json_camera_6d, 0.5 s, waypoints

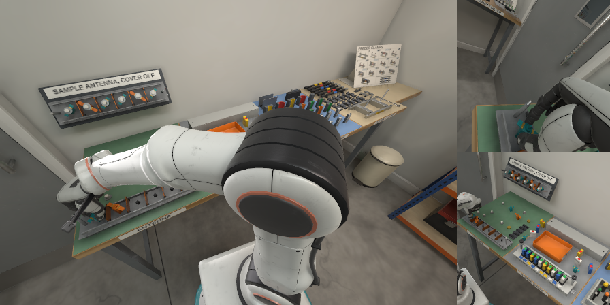R -452 202 574, -10 68 73, -97 -23 8, 2, tips 31 48 177, 31 86 180, 8 57 91, -14 54 84, -30 53 77. Base. Camera 611, 0 -70 -71
{"arm": {"position": [-0.452, 0.202, 0.574], "rotation": [-0.227, 0.699, -0.678, -0.969, -0.235, 0.083], "gripper": 0.002, "thumb": [0.031, 0.048, 0.177], "index": [0.031, 0.086, 0.180], "middle": [0.008, 0.057, 0.091], "ring": [-0.014, 0.054, 0.084], "little": [-0.030, 0.053, 0.077]}, "base": [0.000, 0.000, 0.000]}

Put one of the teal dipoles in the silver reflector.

{"arm": {"position": [-0.451, 0.203, 0.575], "rotation": [-0.228, 0.699, -0.678, -0.969, -0.235, 0.083], "gripper": 0.010, "thumb": [0.036, 0.042, 0.176], "index": [0.031, 0.088, 0.180], "middle": [0.008, 0.057, 0.091], "ring": [-0.014, 0.054, 0.084], "little": [-0.029, 0.054, 0.078]}, "base": [0.000, 0.000, 0.000]}
